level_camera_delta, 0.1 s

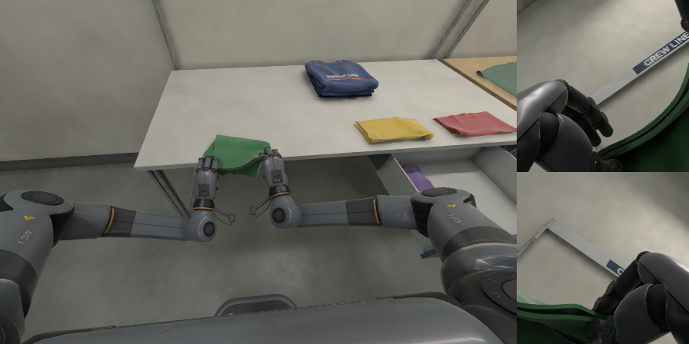R 18 497 456, -19 37 91, -7 -93 37, 1, tips 17 35 124, 24 51 125, 6 54 125, -13 48 121. L -151 525 438, 1 31 95, -1 95 -31, 26, tips 17 -25 123, 25 -67 125, 6 -67 124, -14 -66 121. Base. Head -5 52. Camera 1364, 0 79 61, 100 0 0

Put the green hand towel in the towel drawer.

R500500500500500500499t507542477i498475487m500485492r500500500 L500501499500500500493t500497500i500504500m500505500r500505500 B500500500
